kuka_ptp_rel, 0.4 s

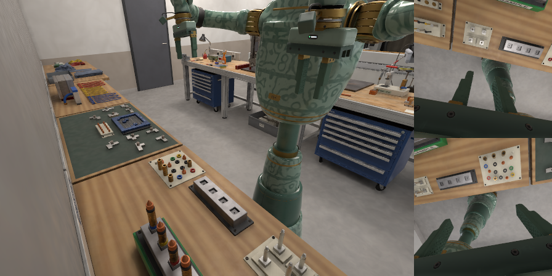R joints 100 66 -83 115 142 -115 87, 384 -285 567, 5 15 -99, 4 -99 -15, 110. L joints 104 59 -92 104 142 -121 88, 422 308 559, -1 -1 -100, 1 -100 1, 34. Torso joints 650. Base. Camera 865 565 700, -49 -73 -48, -82 57 -2

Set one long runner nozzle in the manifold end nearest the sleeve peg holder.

R: PTP_REL {A1 4.62, A2 0.88, A3 -4.48, A4 0.46, A5 3.28, A6 -8.22, A7 4.52}
